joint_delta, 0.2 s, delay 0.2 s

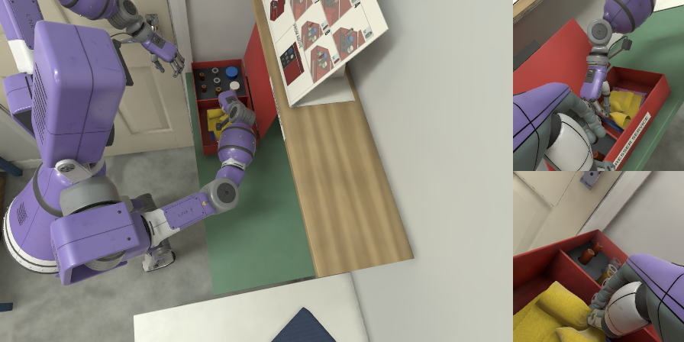R joints 92 -1 -77 58 91 -45 -44, 537 207 59, 7 20 -98, 6 98 21, 0, tips 18 46 123, 22 57 126, 6 48 125, -13 47 122. L joints 24 140 -33 126 23 24 75, 377 331 213, 4 -3 -100, -75 65 -5, 31, tips 15 -24 124, 21 -69 125, 4 -70 125, -13 -70 122. Torso joints 422. Base. Camera 259 -389 1113, 24 28 -93, 89 -43 11

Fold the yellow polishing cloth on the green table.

R503504497509493501517500t503534479i497474488m499490495 L500500500500500500500501t500500500i500500500m500501500r500501500 B500500500
